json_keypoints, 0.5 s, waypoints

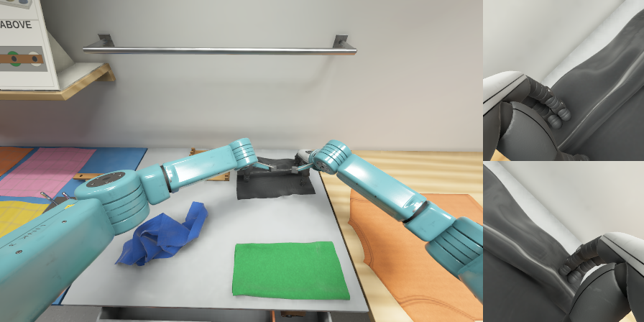R 634 -214 776, 5 0 -100, 100 -1 5, 69, tips 15 3 124, 21 87 125, 4 86 125. L 635 -17 775, 2 0 -100, -100 1 -2, 46, tips 15 -15 124, 21 -76 125, 4 -76 125. Base. Head 0 45. Camera 179 0 1292, 71 0 -71, 0 -100 0
{"right": {"points": [628.0, -214.3, 895.9, 589.4, -213.7, 773.9, 677.8, -214.8, 778.1], "thumb": [15.2, 3.0, 124.0], "index": [21.2, 86.7, 125.1], "middle": [4.2, 86.5, 124.9]}, "left": {"points": [632.7, -16.7, 894.9, 602.2, -16.4, 774.3, 667.7, -17.3, 775.6], "thumb": [15.3, -15.2, 124.0], "index": [21.0, -75.8, 125.1], "middle": [4.2, -75.8, 125.0]}, "base": [0.0, 0.0, 0.000], "head": [0.001, 0.785]}

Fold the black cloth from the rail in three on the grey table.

{"right": {"points": [620.7, -214.4, 892.1, 574.3, -214.0, 769.8, 678.3, -215.3, 774.7], "thumb": [15.6, -4.6, 123.5], "index": [21.2, 94.1, 125.2], "middle": [4.2, 94.0, 124.9]}, "left": {"points": [628.5, -17.0, 891.3, 593.1, -16.5, 770.6, 668.5, -17.5, 772.1], "thumb": [15.6, -9.4, 124.0], "index": [21.0, -79.8, 125.1], "middle": [4.1, -78.9, 125.0]}, "base": [-1.0, -0.5, 0.000], "head": [0.003, 0.784]}
